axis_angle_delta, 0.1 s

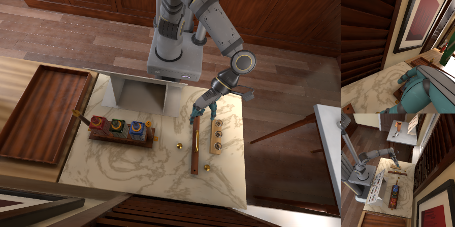R 493 166 295, 40 16 -90, 37 -93 0, 44, tips 13 1 105, 12 77 105, 5 37 63. Base. Camera 705 44 802, -39 2 -92, -13 99 8

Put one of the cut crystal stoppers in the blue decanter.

position: -0.8 8.2 -1.9; rotation: 0.36 -0.85 0.38 6.5; thumb: 0.0 0.0 0.0; index: 0.0 0.0 0.0; middle: 0.0 0.0 0.0
